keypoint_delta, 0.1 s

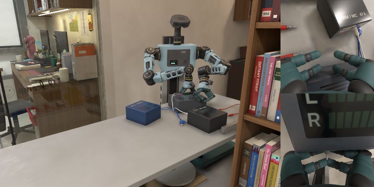R 344 533 1566, -1 100 1, -96 -1 -27, 4, tips 19 -10 105, 19 10 107, -19 4 107, -19 -5 107. L 400 490 1336, -12 82 -56, -95 -26 -18, 26, tips 19 21 109, 19 -21 109, -19 -21 109, -19 20 108. Base. Camera 559, -1 30 95, 100 2 0

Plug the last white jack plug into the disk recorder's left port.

R500500500496501499504501502t500516485i500477472m500477471r500523470 L498501501505502500497499499t500500500i500500500m500500500r500503502 B500500500
